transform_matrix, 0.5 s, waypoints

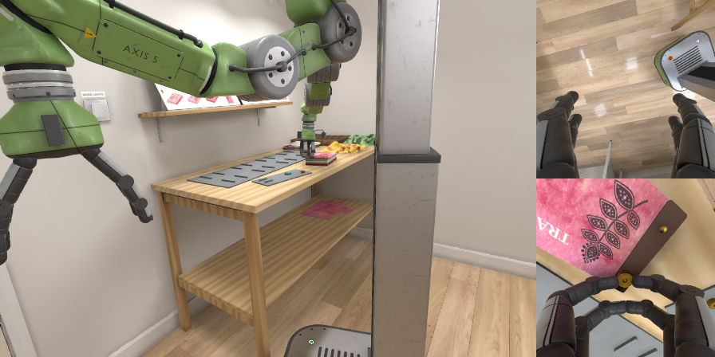R 247 -681 37, 10 5 -99, -42 91 0, 14, tips 18 -15 130, 18 15 130, -18 5 129, -18 -5 128. L 291 509 194, 0 0 -100, -56 -83 0, 126, tips 18 74 147, 18 -74 147, -18 -74 147, -18 74 147. Base. Camera -43 743 324, 32 -91 -25, -95 -31 -7
right matrix: -0.902 -0.421 0.095 0.247 -0.419 0.907 0.048 -0.681 -0.106 0.003 -0.994 0.037; gripper: 0.014; thumb: 0.018 -0.015 0.130; index: 0.018 0.015 0.130; middle: -0.018 0.005 0.129; ring: -0.018 -0.005 0.128
left matrix: 0.826 -0.564 0.000 0.291 -0.564 -0.826 0.000 0.509 0.000 0.000 -1.000 0.194; gripper: 0.126; thumb: 0.018 0.074 0.147; index: 0.018 -0.074 0.147; middle: -0.018 -0.074 0.147; ring: -0.018 0.074 0.147
base: 0.000 0.000 0.000

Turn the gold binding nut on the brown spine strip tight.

right matrix: -0.902 -0.421 0.096 0.247 -0.419 0.907 0.048 -0.681 -0.108 0.003 -0.994 0.037; gripper: 0.000; thumb: 0.018 0.004 0.118; index: 0.018 -0.013 0.110; middle: -0.018 -0.019 0.110; ring: -0.018 0.019 0.109
left matrix: 0.826 -0.564 0.000 0.291 -0.564 -0.826 -0.001 0.509 0.001 0.001 -1.000 0.195
